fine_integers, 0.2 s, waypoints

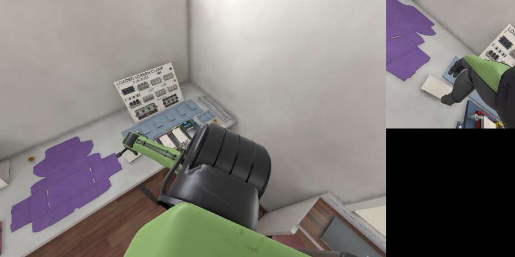R 558 -326 72, 0 0 -100, 90 -44 0, 63, tips 15 7 125, 24 86 125, 6 86 125, -10 40 66. Base. Head -68 53. Camera 78 -70 815, 23 -56 -79, -93 -37 0
55804,-32575,7186,-26652,-16595,-37,6347,1478,739,12458,2400,8563,12538,587,8609,12498,-1014,4034,6615,0,0,0,-11908,9181

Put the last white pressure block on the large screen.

55819,-32497,3138,-26653,-16679,-13,6369,1561,689,12456,2398,8582,12538,581,8548,12503,-1016,4033,6625,-14,0,6,-11882,9181
